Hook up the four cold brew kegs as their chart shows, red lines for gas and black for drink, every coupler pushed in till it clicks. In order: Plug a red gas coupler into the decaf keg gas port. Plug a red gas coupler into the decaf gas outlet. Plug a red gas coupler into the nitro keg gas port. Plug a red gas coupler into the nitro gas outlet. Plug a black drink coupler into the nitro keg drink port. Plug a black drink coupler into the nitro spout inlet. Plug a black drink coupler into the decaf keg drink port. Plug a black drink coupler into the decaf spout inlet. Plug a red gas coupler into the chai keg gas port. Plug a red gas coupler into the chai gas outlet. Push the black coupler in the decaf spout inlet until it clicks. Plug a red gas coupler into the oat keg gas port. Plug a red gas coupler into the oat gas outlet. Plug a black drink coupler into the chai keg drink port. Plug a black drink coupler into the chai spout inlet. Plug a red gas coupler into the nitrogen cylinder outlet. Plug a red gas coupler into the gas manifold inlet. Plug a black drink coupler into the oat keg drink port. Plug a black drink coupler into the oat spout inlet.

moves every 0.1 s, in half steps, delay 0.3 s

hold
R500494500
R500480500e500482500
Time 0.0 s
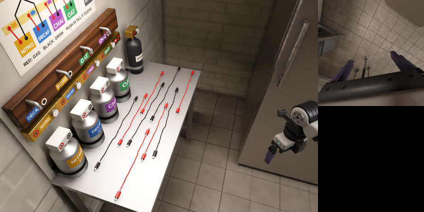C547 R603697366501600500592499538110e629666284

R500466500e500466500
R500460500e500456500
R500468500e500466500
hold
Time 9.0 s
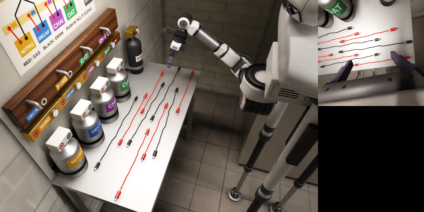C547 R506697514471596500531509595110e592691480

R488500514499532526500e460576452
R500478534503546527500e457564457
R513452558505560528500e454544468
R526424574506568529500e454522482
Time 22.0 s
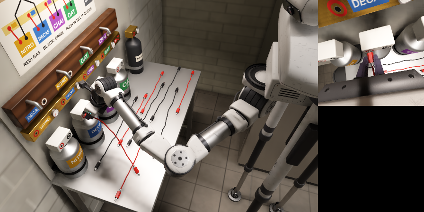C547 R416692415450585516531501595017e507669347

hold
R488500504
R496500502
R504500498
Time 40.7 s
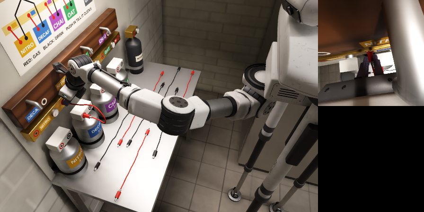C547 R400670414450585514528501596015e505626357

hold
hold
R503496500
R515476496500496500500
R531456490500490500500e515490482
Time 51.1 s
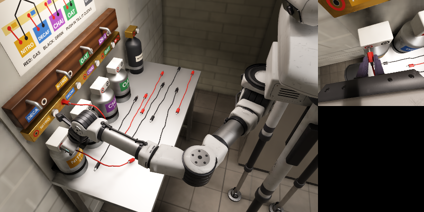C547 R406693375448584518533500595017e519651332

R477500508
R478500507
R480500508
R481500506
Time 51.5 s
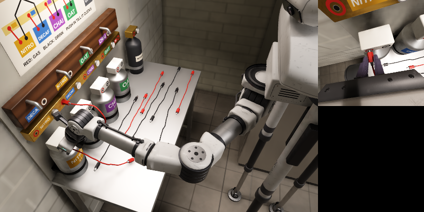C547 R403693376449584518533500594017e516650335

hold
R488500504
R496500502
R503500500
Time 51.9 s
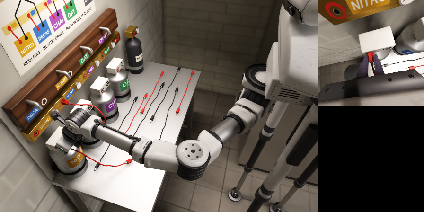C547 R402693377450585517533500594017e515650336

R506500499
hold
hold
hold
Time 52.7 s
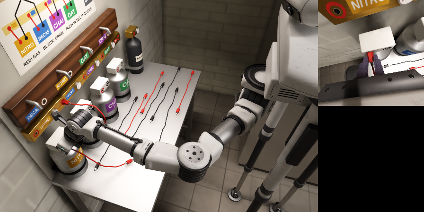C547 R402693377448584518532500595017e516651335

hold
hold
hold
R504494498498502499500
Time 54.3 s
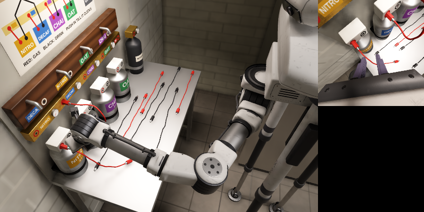C547 R424685375468586540576499564028e526653326

R548518505498540496500
R544518504496540495500
R541520507496540495500
R537524509497540498500e496506502
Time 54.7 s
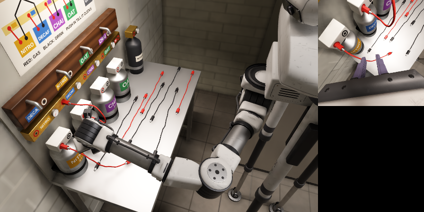C547 R434688376481587545591498542028e529655324

R533528509497540498500
R530530506497538498500
R527534510495538497500
R524538512495540497500
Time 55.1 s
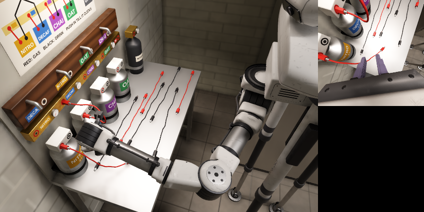C547 R441692377496589546599497515028e529657324

R518540513497540498500
R515544513497540498500e477512518
R512546514496540499500e480510518
R508548516496540499500e475508522
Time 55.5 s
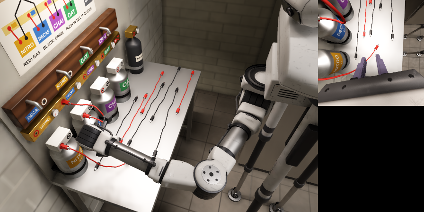C547 R446700379509590543599496488028e525661327

R507552515496538499500
R507550515496538499500
R510548514496540499500
R507548515496540502500
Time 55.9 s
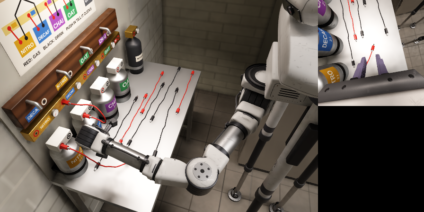C547 R448709382521591537592495461028e521663331

R507550515496540502500
R507552515496538502500
R508550516496538502500e479510522
R507548515496538502500e479506522
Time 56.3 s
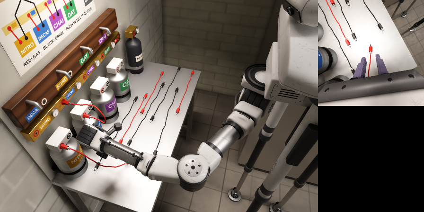C547 R450719385529592527578494438028e516667336

R505542513497534500500
R505534511497526500500
R503518507497514500500
hold
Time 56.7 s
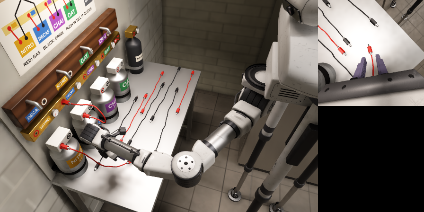C547 R451729388534593517560493420028e513669340

hold
hold
R500500500
hold
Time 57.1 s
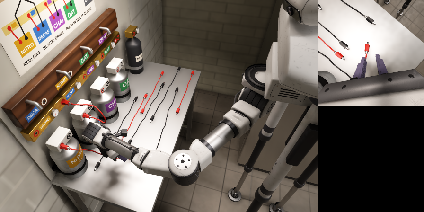C547 R452731389535593514555492417028e512670341

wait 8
R501502508492508497500
R503502520483514496500
R505502531477520494500
R504504532475520494500
R504504530476520496500e466470545
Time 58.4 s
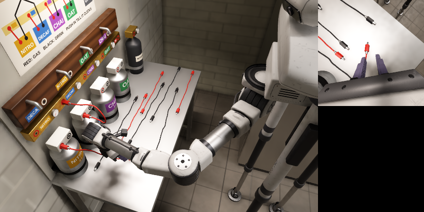C547 R452731390536593510552489415028e510669344

R501502523482516497500e472458536
R502500511490510498500
hold
hold
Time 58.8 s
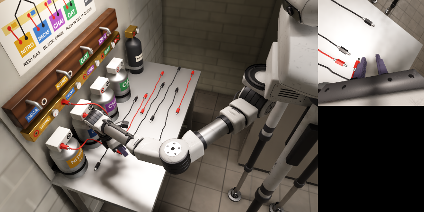C547 R453732396539592491540474412028e503664352

hold
hold
hold
hold
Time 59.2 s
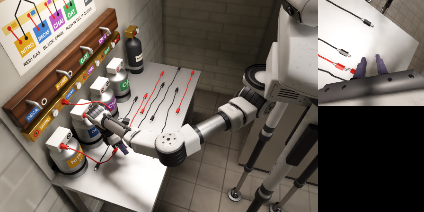C547 R453732397540591487537471412028e502662353

hold
hold
R514486500504488501500
R530474502509476501500
R542462500510466502500
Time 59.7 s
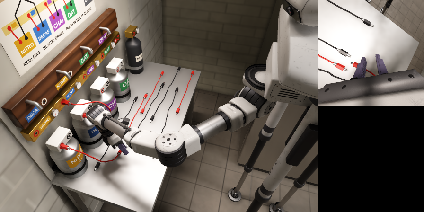C547 R453732397540591487537471412028e502662353

R543460501512462501500
R538464502513460502500e546492442
R529470504513462502500e542498451
R517474504512462504500e540502457
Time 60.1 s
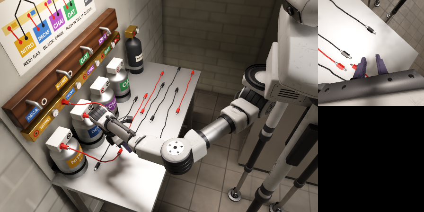C547 R460726397539592501555477420028e509662343

R505482506512462504500e538510463
R495490507513460506500e530514472
R487494508511462508500e526514477
R480498508511462508500e524514480
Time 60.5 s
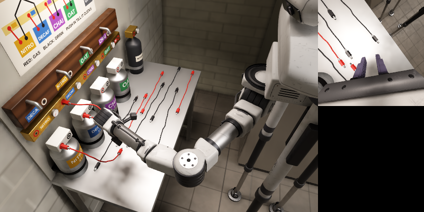C547 R464720398534592519575485436028e517662335

R475502507511462508500
R472508505510462510500
R468514504509462509500
R465520505508462510500
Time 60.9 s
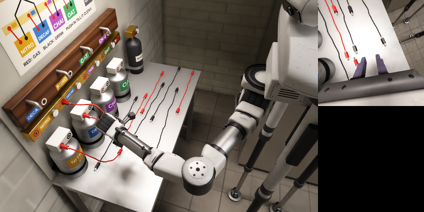C547 R460720399523592533590493457028e522665330

R460528501509462511500e520524489
R457536502508462513500e519524491
R454540499506462512500
R458538500505466511500
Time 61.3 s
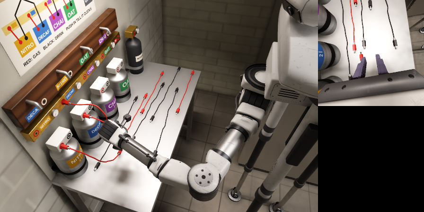C547 R453723400506590542598501482028e526670328

R464532499503472510500
R478518499503482507500
hold
hold
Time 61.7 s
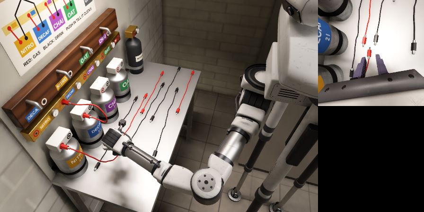C547 R445731400490589545599508506028e528675327

R500500500
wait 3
R499520504500500500505
R499540512500500500508
R497554518e494522513
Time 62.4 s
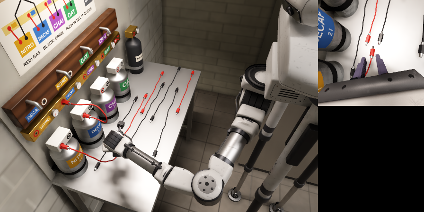C547 R444732400487588545599510509028e529676327

R495552521e490520515
R496544519e490518515
R497534515e491516513
R499518509
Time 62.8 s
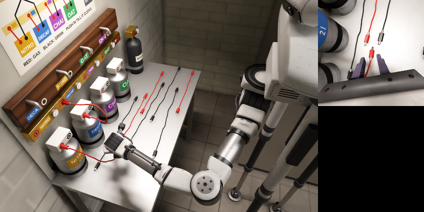C547 R443740402487588545599510509036e527680330

hold
hold
R500500500500500500464
hold
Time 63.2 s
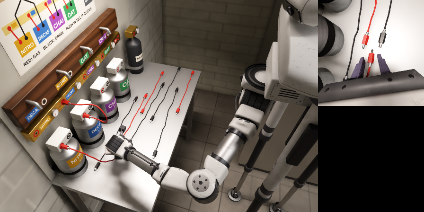C547 R443745405487588545599510509036e526682331

R500500500
hold
hold
hold
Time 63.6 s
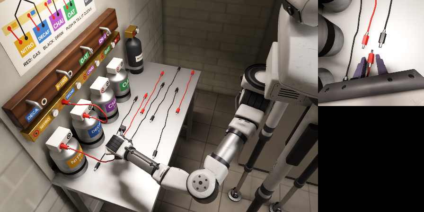C547 R443745405487588545599510509017e526682331

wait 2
R500496497
R502474494500496500500
R501446488503492500500
R499422480503486500500
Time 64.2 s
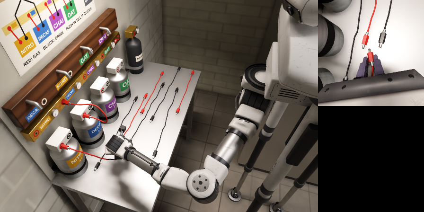C547 R443745405487588545599510509017e526682331

R496412470506480499500e518460474
R491406464506474499500e524454470
R484404457508468499500e521454473
R481404455508466499500e522456476
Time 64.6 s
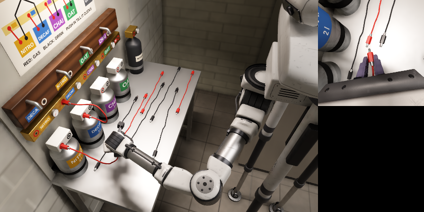C547 R443732401483588545598509518017e529677327

R475404453507464500500
R471406455507464500500
R465410453507464500500
R457412453507464500500e502454494
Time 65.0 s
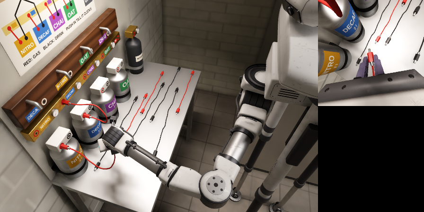C547 R439712392473585545591507541017e533667322

R452414454508464503500e493452500
R445416456508466503500e490452503
R441420456507466505500
R437424458507464505500
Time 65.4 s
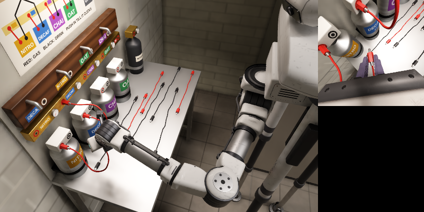C547 R431695383462583541578504562017e534659321

R434430461507464505500
R429438469505464503500e464458526
R422448475505466503500e464460531
R417462486504468505500e456468538
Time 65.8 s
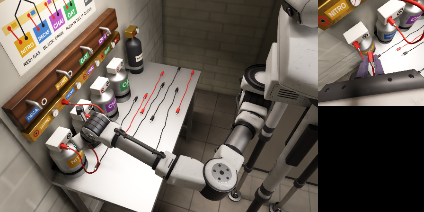C547 R419679374451580535561502579017e530651324

R416478495504470505500e452478544
R423486502504474505500
R437492502502478504500
R464496502
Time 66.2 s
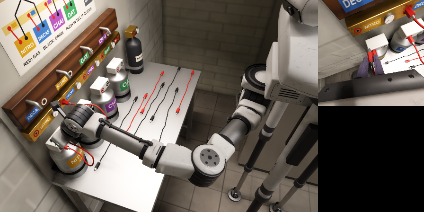C547 R403671371443578526541501591017e521644331

R487500501500494503500
hold
R501500498
hold
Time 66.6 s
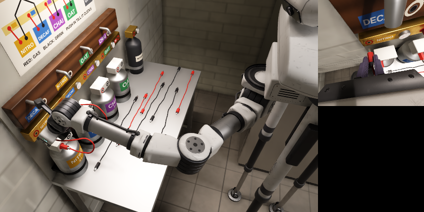C547 R394670371439577520532500595017e515643337

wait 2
R493500507500500503500
R488500514501500506500
R482500515
R483500510
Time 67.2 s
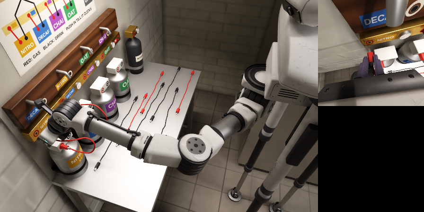C547 R394670371438576521532500595017e515644337

hold
R496500502
hold
hold
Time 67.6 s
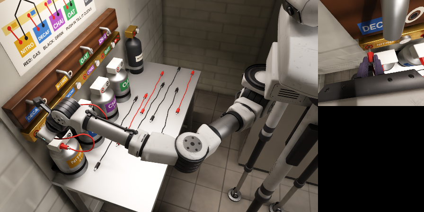C547 R391670374437575521532500595017e513644339

R498498499
R496498499
R492498501
R489500505
R485500507
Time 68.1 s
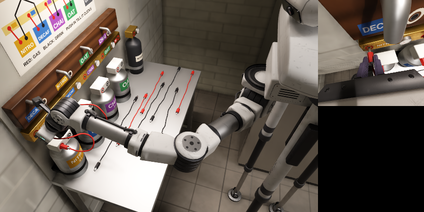C547 R391670374437575521531500595017e513644339

R481500506
R478498507
R478498507
R479498505
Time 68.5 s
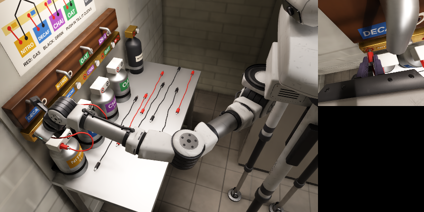C547 R388670375438575521532500595017e511644342

R479498505
hold
hold
R493500503e507496493
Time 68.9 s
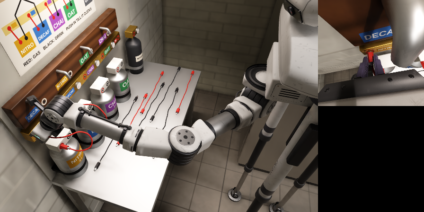C547 R387670375439576521532500595017e509644344

R504500498
R506498499
R506498499
hold
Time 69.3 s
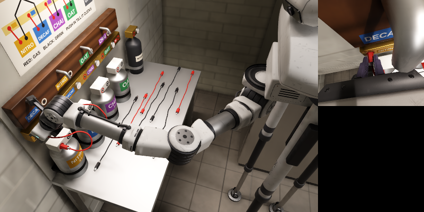C547 R387670375437575521531500595017e510643343

hold
R506498499501502498511
hold
hold
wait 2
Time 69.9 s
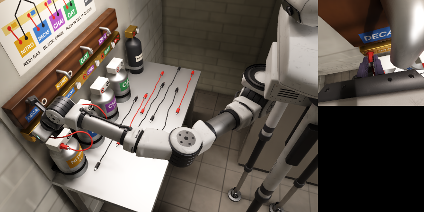C547 R387670375437574521532500595017e510644343

hold
R508490496498498499500
R523470492498494499500
R548454487500488500500
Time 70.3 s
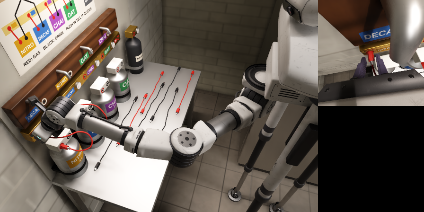C547 R388670375437575521532500595028e510644342

R568454487500482500500e553462452
R585470491500476497500e566454448
R599492499500472497500
R607510504501468496500
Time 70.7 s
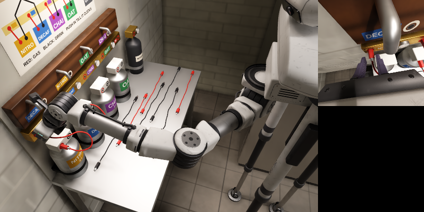C547 R394664373436575518526500596028e517639336

R609516506501466496500e568462462
R607516507501466496500e561460472
R609518508501466496500e558462477
R607524512501466496500e549470483
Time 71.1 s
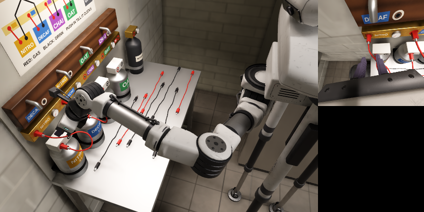C547 R413662373435576504507500600028e531631327

R604532515501466496500e532492486
R598540520502464497500e516512487
R595548525502464497500
R590556529503464495500
